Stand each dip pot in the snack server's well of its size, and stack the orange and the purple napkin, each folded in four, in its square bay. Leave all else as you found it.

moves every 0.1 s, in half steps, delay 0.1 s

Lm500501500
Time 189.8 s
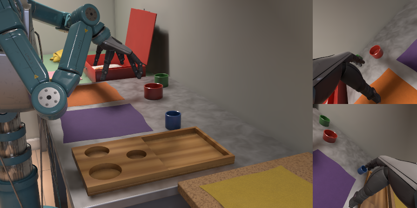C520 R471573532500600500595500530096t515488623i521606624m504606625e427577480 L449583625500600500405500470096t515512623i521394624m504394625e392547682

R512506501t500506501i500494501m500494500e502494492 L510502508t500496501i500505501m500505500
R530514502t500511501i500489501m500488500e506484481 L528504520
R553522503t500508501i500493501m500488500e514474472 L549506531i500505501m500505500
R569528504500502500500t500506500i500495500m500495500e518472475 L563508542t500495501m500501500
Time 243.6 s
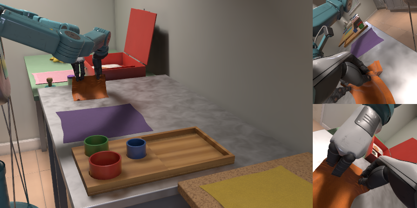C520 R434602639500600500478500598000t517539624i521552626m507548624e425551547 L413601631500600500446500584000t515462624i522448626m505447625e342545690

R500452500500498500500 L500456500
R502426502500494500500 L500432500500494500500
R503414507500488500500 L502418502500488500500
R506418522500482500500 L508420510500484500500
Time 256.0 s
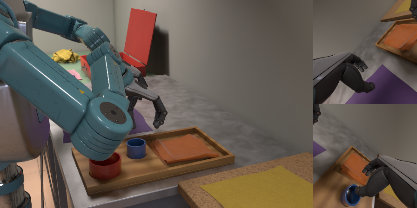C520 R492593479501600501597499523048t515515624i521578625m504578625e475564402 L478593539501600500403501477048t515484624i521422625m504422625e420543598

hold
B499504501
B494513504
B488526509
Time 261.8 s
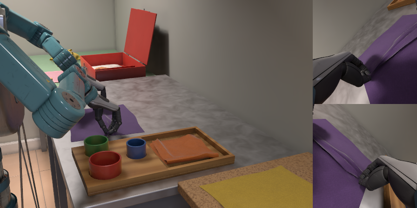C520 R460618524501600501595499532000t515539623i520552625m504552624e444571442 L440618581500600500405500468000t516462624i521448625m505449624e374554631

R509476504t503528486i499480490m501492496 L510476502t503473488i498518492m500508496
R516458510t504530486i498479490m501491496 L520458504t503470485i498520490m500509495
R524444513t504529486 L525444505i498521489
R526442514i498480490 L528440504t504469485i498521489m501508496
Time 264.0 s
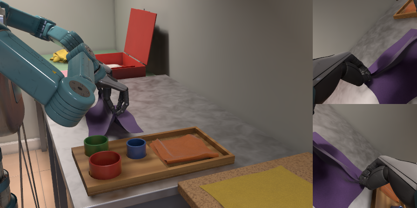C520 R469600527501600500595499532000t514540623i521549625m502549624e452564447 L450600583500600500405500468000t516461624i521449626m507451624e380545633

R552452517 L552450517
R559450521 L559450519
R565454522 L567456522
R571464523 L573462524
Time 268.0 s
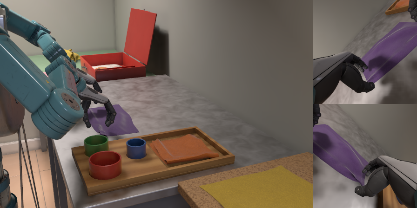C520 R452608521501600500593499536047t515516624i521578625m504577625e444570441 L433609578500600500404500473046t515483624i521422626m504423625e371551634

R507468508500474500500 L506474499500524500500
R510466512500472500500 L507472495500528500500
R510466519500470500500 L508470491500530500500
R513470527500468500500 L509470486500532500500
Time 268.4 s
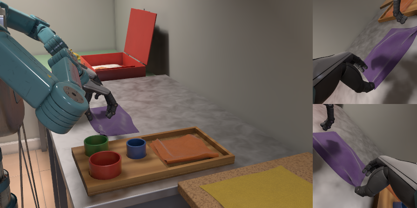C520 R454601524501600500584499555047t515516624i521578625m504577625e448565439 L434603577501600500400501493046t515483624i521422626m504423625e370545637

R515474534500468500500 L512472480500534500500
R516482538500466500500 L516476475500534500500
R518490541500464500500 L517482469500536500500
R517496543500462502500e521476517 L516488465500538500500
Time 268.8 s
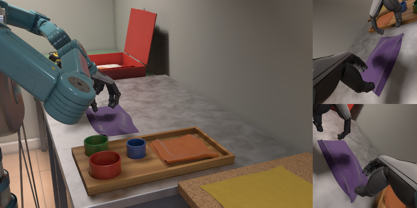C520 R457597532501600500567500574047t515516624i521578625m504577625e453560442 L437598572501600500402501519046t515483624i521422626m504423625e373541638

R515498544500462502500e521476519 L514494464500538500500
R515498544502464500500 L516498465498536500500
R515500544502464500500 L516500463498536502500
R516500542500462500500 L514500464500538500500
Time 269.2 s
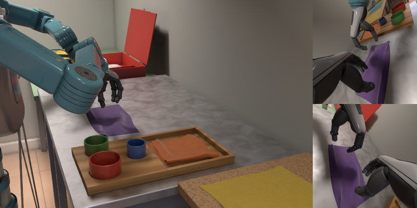C520 R460597540500600500547500588047t515516624i521578625m504577625e457556447 L440597565501600500409501542046t515483624i521422626m504423625e379539636

R516500540500462500500 L513500466500538500500e533480489
R514500540502464500500 L513498470500536500500
R515500536502466500500 L510498471500534500500
R514500532500466498500 L509500475500532500500
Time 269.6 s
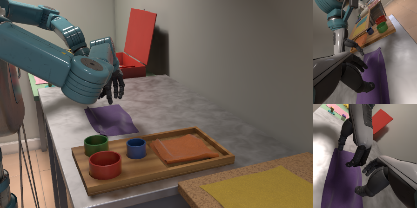C520 R463597549499600500521500598047t515516624i521578625m504577625e459553454 L443597558500600500424500565046t515483624i521422626m504423625e386535633

R510500529500468498500 L509500477500532500500
R509500526500470500500 L509500479500530500500
R508500522500472500500 L508500483500528500500
R506500518500474500500 L505500485500526500500
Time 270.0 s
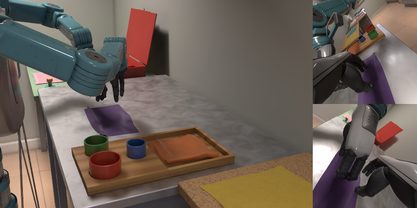C520 R466597555500600500498500600047t515516624i521578625m504577625e460550461 L445597553500600500441500581046t515483624i521422626m504423625e391533630

R505500513500478500500 L505500487500522500500
R504500509500488500500 L504500493500514500500
L500500498
hold
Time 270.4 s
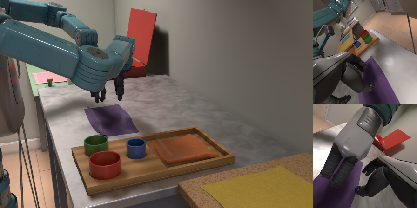C520 R467597558500600500485500599047t515516624i521578625m504577625e461550464 L446597551500600500453500588046t515483624i521422626m504423625e393532628

hold
R500520500500498500500 L500520500500498500500
R502540502500496500500 L500542502e501516496
R501556504 L500558502500496500500e502524492
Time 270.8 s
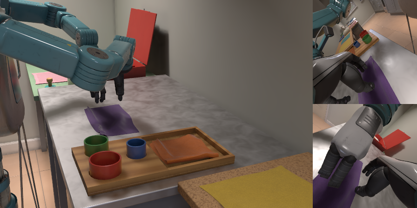C520 R467601558500600500484500599047t515516624i521578625m504577625e460552465 L445601551500600500452500588046t515483624i521422626m504423625e393534628

R503564505500498500500 L502564502
R501564504500496498500 L500564500500496500500
R500558502 L500558500
R500544500e492512507 L500544500
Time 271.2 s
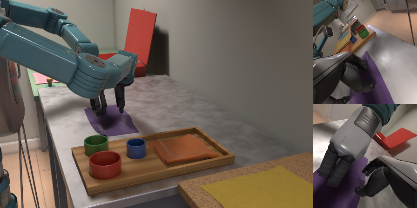C520 R467613559500600500482500598047t515516624i521578625m504577625e456557467 L446613551500600500450500587046t515483624i521422626m504423625e393541625

R500530500 L500530500
R502516500 L500516500
hold
R500506498
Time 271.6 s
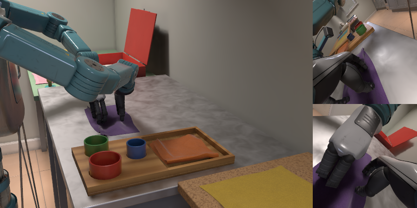C520 R467618559500600501481500598046t515516624i521577625m504577625e456558468 L446618551501600500450501586046t515484624i521423626m504423625e393543624

Rt500501500
Rt500504500i500498500m500497500 Lt500497500i500503500m500503500
Rt500506500i500496500m500495500 Lt500494500i500505500m500505500
R500506498500500502500 Li500506500m500505500
Rt500505500i500496500m500495500 Li500506500m500505500
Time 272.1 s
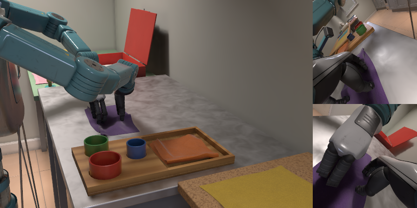C520 R467618559500600501481499598039t515519624i521574625m504573625e456558468 L446618551501600500450501586038t515480624i521427626m504427625e393543624

Rt500504500i500496500m500495500 Lt500496500i500506500m500505500
Rt500504500i500496500m500495500 Lt500496500i500506500m500505500
Rt500504500i500496500m500495500 Li500506500m500505500
Rt500504500i500496500m500495500 Lt500496500i500506500m500505500
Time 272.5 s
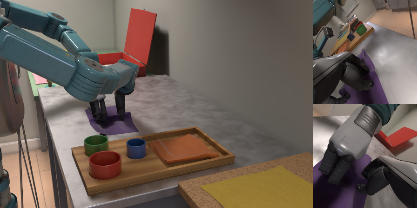C520 R467618559500600501481499598031t515523624i521570625m504567625e456558468 L446618551501600500450501586029t515477624i521433626m504433625e393543624

Rt500504500i500496500m500495500 Lt500496500i500506500m500505500
Rt500505500i500496500m500495500 Lt500496500i500506500m500505500
Rt500505500i500496500m500495500 Lt500495500i500506500m500505500
Rt500505500i500496500m500495500 Lt500495500i500505500m500505500
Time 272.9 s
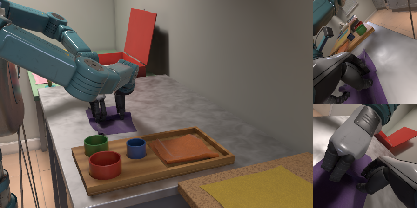C520 R467618559500600501481499598021t515527624i521565625m504561625e456558468 L446618551501600500450501586018t515473624i521441626m504439625e393543624

Rt500505500i500496500m500495500 Lt500495500m500505500
Rt500505500i500496500 Lt500495500
Rt500505500i500496500 Lt500495500
Rt500505500i500496500 Lt501495500
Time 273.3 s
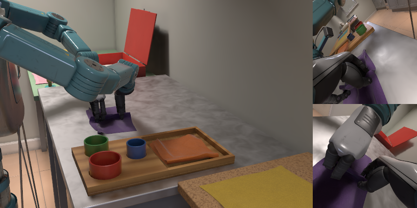C520 R467618559500600501481499598011t515532624i521560625m504557625e456558468 L446618551501600500450500586009t514468624i521444626m504443625e393543624

R500506498t500505500i500496500 Lt501498500i500502500
Rt501511497i500493498m500495499 Lt502488496i499509497m500505498
Rt502523491i500485494m500491496 Lt503479492i499516494m500509497
Rt503526489i499483493m501490496 L498506502i499514494
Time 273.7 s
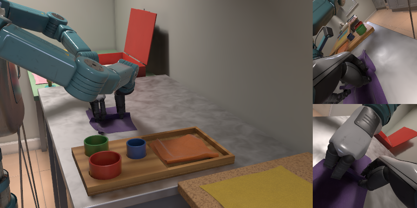C520 R467618559500600501481499598000t516540623i521555624m504553624e456558468 L446618551501600500450500586001t514463623i521446625m504447624e393543624

Rt502517493i499489496m501494498 Lt502485495i499511496m500504498
R500502498t501514494i499491496m500495498 L498504502t502488496i499509497m501503499
Rt501512495i500492497m500496498 L498502502t502491497i499507497m501502499
R502500498t501509497i500494498m500497499 Lt502494498i500505498m500501500
R500496498t501511496i499493497 L498498500t502492498i500507498m500502500
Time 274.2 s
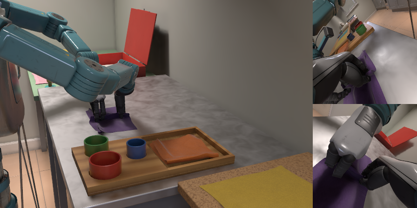C520 R467618559500600501481499598000t516540623i521555624m504552624e456558468 L446618551501600500450500586000t514463623i521447625m504448624e393543625

R500484500t502521491i499486494m500493497 L500484500t503482494i499513495m500505498
R500468500t503528486i499481491m500490495 L500468502t505471487i498520490m501509495
R500450500 L502450502t505469485i498521489m501511494
R498440500t503528486 L502440500
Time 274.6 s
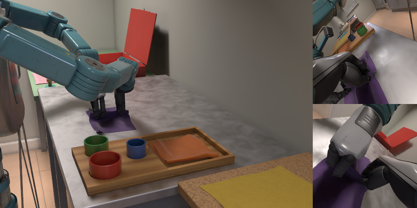C520 R467613559500600500481500598000t515541623i518555624m503551624e457556466 L446613551500600500450500587000t514462624i521448625m505447625e393540626

R498442500m502491495 L502442498e502464511
R500454500i503480491 L500454500t505469485i498521489e503470507
R500474500 L500474500
hold
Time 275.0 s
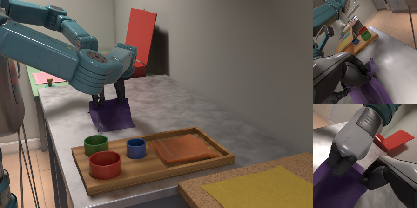C520 R467602559500600500482500598000t516541623i519555625m504551624e460551465 L446602551500600500450500586000t514462624i521448625m506447625e393534628

Rm501490495
Rt502528486
hold
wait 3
R500478500 L500478500
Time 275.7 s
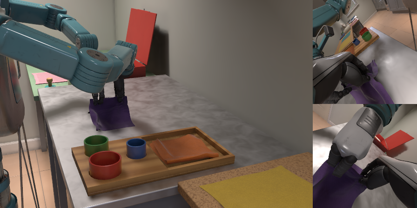C520 R467602559500600500481500598000t518542623i522555625m504550624e460551465 L446602551500600500450500586000t513461623i522449625m506447625e393534628

R500454502 L500454500
R502430502500498500500 L502432502500498500500
R507418508500496500500 L507422506500496500500
R524420523500492500500 L523420519500492500500
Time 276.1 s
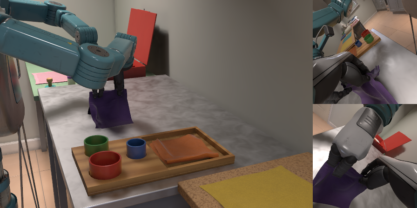C520 R467588559500600501480499598000t518542623i522555625m504550624e462546466 L447589552501600500449500586000t513461623i522450625m506447625e393528629

R538430543500490500500 L538430535500490502500e496458507
R546452555500490500500 L550452545500490502500
R548474555500490500500 L552474546500490500500
R540490543500490500500 L543488536500490500500
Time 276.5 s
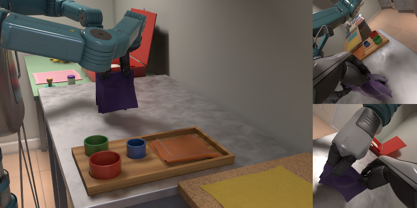C520 R476578570499600500473499596000t517542623i522555625m504550624e461538481 L456578560500600500442500582000t513461623i522450625m506447625e392522630

R530494533500492498500 L533494527500492500500
R517498518500496498500 L517496514
R505500505 L505500505500498498500
hold
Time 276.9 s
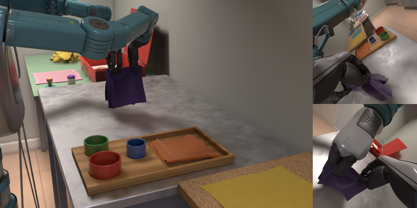C520 R480577574499600500469499595000t517542623i522555625m504550624e459535489 L461577564500600500439500579000t513461623i522450625m506447625e393522630

hold
hold
hold
hold
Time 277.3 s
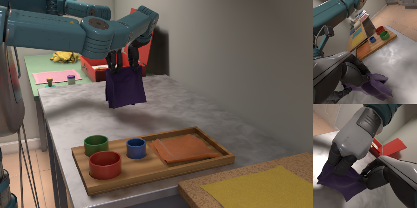C520 R480577574500600501469499595000t517542623i522555625m504550624e459535489 L461577564501600500439500579000t513461623i522450625m506447625e393522630

hold
hold
B502495498
B507483494
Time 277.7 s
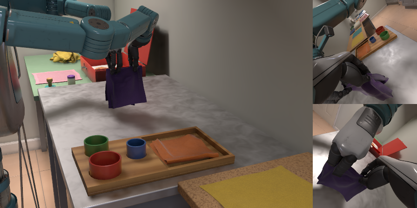C520 R480577574500600500469500595000t517542623i522555625m504550624e460535488 L461577564501600500439500579000t513461623i522450625m506447625e393522629

B512470490
B516458486
L503500495 B519451482
B521448481
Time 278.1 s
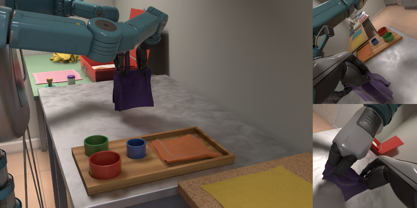C520 R493577558500600500472500596000t518542623i522555625m504550624e471535470 L473577549501600500442501582000t513461623i522450625m506447625e411522614

B520450482
B518455485
B514465488
B509478492
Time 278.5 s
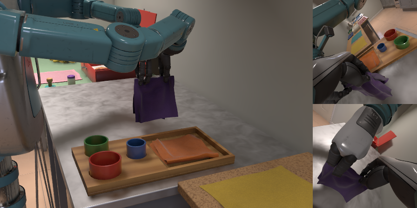C520 R513577531500600501478499598000t518542623i522555625m504550624e484535449 L493577523500600500447500585000t512461623i522450625m506447625e431522595

B503492496
hold
hold
hold
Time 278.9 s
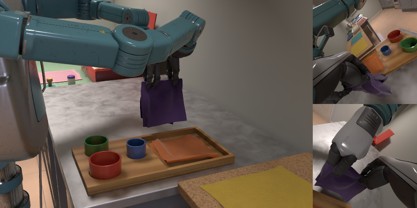C520 R515577529500600501479499598000t518542623i522555625m504550624e485535446 L494577521501600500447500585000t512461623i522450625m506447625e433522594

hold
hold
hold
hold
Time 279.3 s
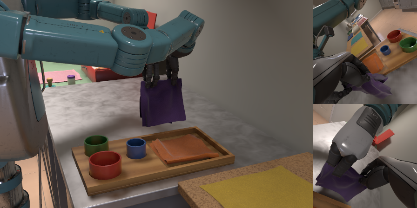C520 R515577529500600501479499598000t518542623i522555625m504550624e485535446 L494577521501600500447500585000t512461623i522450625m506447625e433522594

hold
hold
hold
hold
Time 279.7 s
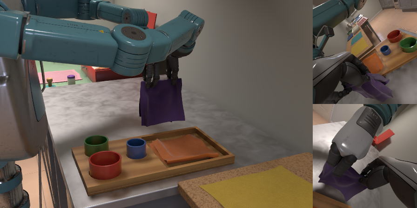C520 R515577529500600501479499598000t518542623i522555625m504550624e485535446 L494577521501600500447500585000t512461623i522450625m506447625e433522593

hold
hold
hold
hold
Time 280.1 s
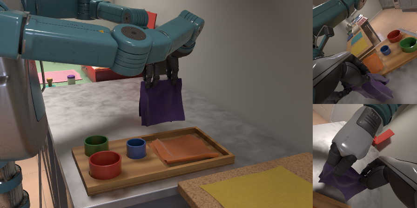C520 R515577529500600501479499598000t518542623i522555625m504550624e485535446 L494577521501600500447500585000t512461623i522450625m506447625e433522593

hold
hold
hold
hold
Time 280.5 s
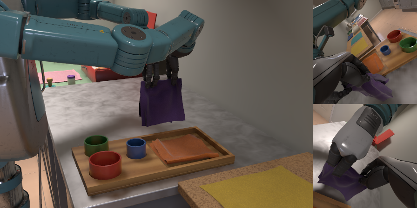C520 R515577529500600501479499598000t518542623i522555625m504550624e485535446 L494577521501600500447500585000t512461623i522450625m506447625e433522593

R506506483 L508506483
R514514464 L514514464
R521520447 L521520447
R525520440 L525520440
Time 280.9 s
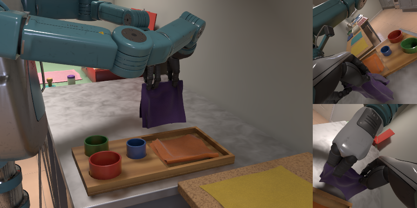C520 R517579524500600501479499598000t518542623i522555625m504550624e486537441 L496579516500600500447500585000t512461623i522450625m506447625e438524589

R526520436 L526522438
R526522436 L524522436
R526522436 L526522436e537508442
R526524436 L526522436e533506442
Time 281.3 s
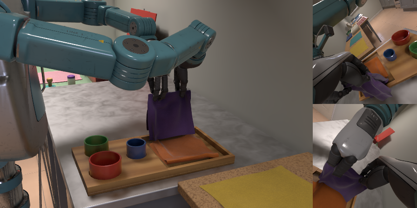C520 R522583511500600501479499598000t518542623i522555625m504550624e487541430 L502583502500600500447500585000t512461623i522450625m506447625e446526577

R524526438 L526524438
R523528439 L525530440
R524536444 L524536444
R523542448 L522540445
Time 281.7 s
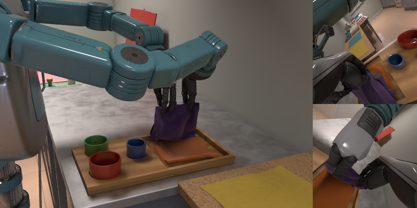C520 R528589497500600501479499598000t518542623i522555625m504550624e486544423 L507589489500600500447500585000t512461623i522450625m506447625e452530563

R521548451 L519548451
R518552455 L517552457
R514556462 L516554463
R513554468 L513554466i497520490
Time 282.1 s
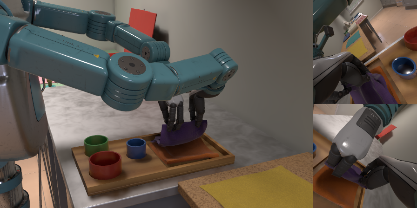C520 R532601486500600501479499598000t518542623i522555625m504550624e485548420 L512601478500600500447500585000t512461623i522450625m506447625e453538551

R511546476t500519491i498487494m501497497 L509546475500498500500t505479490i498512494m499506496e495538458
R508532483t499501499i498501499m500508500 L508534481t503497498i499496499m498495499
R505516485t498487501i499510501m500515501 L507518485t503510501i500484501m498487500
R506502483t497484501i499511500m500516501 L506502483t504513502i501484501m499486501
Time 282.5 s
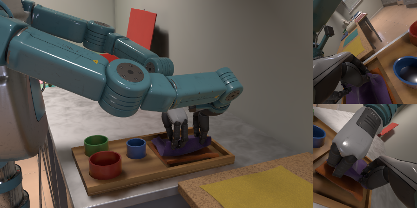C520 R534609482500600501478499598000t517542623i522556624m504554624e484550421 L513609474500600500447500585000t512461622i520447624m504445624e453544543

R508496481t498484502i500511501m500511501 L508496481t503515502i501486501
R508496483t499493500i500504500m500504500 L508496481t500506500i500495500m500497500
R504498489t500499500 L504498491i500499500
Lt499499500i500501500
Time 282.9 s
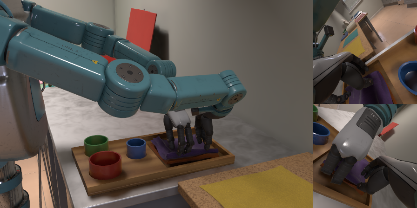C520 R535608478500600501479499598026t515526624i521567625m504567625e484549420 L515608470500600500447500585026t516474624i521432625m504433625e453543538

Li500501500
hold
Lt500499500
hold
R500500502e504492499
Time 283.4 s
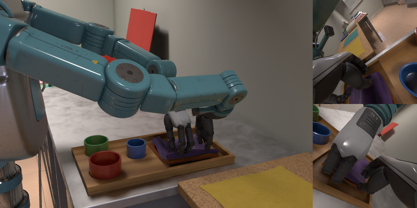C520 R535608478500600501479499598025t515527624i521567625m504567625e484549419 L515608470500600500447500585025t515473624i521433625m504433625e453543539

Re504492499
hold
hold
R501484494 L503482495
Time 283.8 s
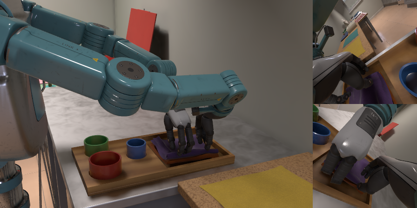C520 R535608478500600501479499598025t515527624i521567625m504567625e485548419 L515608470500600500447500585025t515473624i521433625m504433625e453543539

R504466491 L504462491
R503450495 L501442494
R500442500t500496500i500504500m500503500 L497430503t500503500i500497500m500497500
R493432503t500491500i500509500m500509500 L486422517t500509500i500491500m500491500e510452547
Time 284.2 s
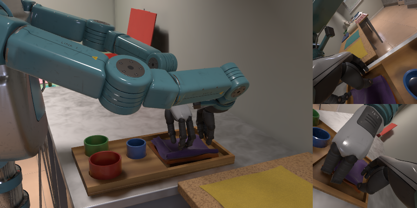C520 R536599477500600501479499598026t515527624i521567625m504567625e486545416 L515597469500600500447500585025t515473624i521433625m504433625e454538541

R489424502t500486500i500514500m500514500 L474422527t500514500i500486500m500486500e505450562
R481426492t500486500i500514500m500514500 L460430536t500515500i500486500m500485500e497456573
R477430483t500490500 L450438543e490462578
R474442478 L450450543i500495500e487468571
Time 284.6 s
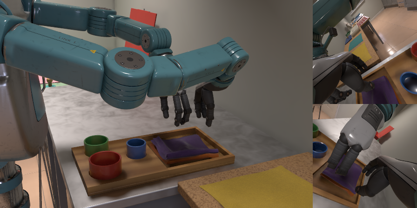C520 R533585476500600500479500598054t515513624i521582625m504582625e486540408 L509583475501600500447500585054t515487625i521419625m504418625e454528556

R476452479 L455460537e485474560
R479464481 L465472531e486482546
R484474486 L475478523e489486530
R491486492 L485488511
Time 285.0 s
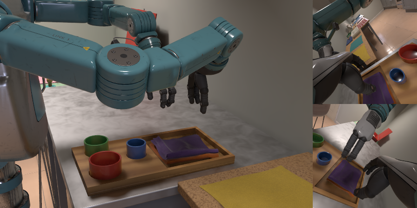C520 R528575472500600501479500598059t515510624i521584625m504584625e485538401 L500575483501600500447500585060t515490624i521416625m504416625e451523567

hold
hold
hold
hold
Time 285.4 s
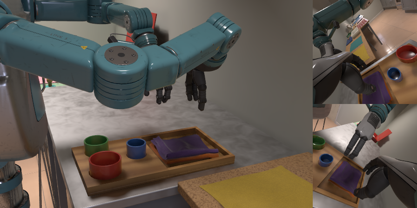C520 R527574471500600501479499598060t515510624i521584625m504584625e485537401 L499574484500600500447500585060t515491624i521416625m504416625e451523567

hold
L500500500
hold
hold
